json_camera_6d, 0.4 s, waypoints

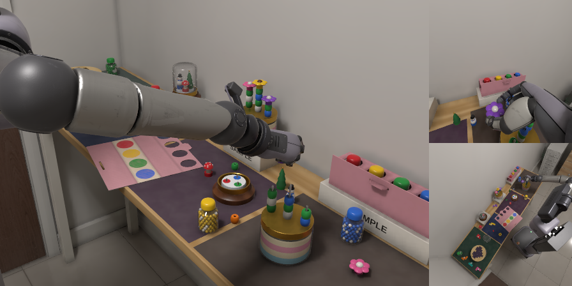R 130 20 875, 10 32 94, 99 8 -13, 19, tips 13 18 104, 13 61 105, 6 38 53, -8 36 47. Base. Camera 609, 1 -88 -47
{"arm": {"position": [0.130, 0.020, 0.875], "rotation": [0.117, -0.945, 0.306, 0.988, 0.080, -0.129], "gripper": 0.019, "thumb": [0.013, 0.018, 0.104], "index": [0.013, 0.061, 0.105], "middle": [0.006, 0.038, 0.053], "ring": [-0.008, 0.036, 0.047]}, "base": [0.000, 0.000, 0.000]}

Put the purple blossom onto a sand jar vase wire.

{"arm": {"position": [0.180, 0.049, 0.822], "rotation": [0.113, -0.945, 0.307, 0.989, 0.077, -0.127], "gripper": 0.004, "thumb": [0.014, 0.034, 0.100], "index": [0.015, 0.044, 0.101], "middle": [0.006, 0.037, 0.053], "ring": [-0.008, 0.035, 0.048]}, "base": [0.000, 0.000, -0.001]}
